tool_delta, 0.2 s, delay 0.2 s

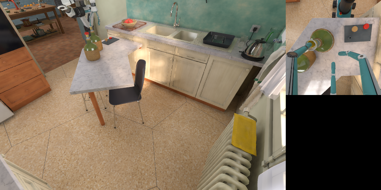R -602 548 1936, 0 100 1, 93 0 38, 82, tips 0 -92 199, 23 13 199, -22 12 199. Base. Camera 1639, -1 69 72, 100 2 0

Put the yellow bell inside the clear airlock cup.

R500500506499500500500t500499500i501500499m500500500 B500500500
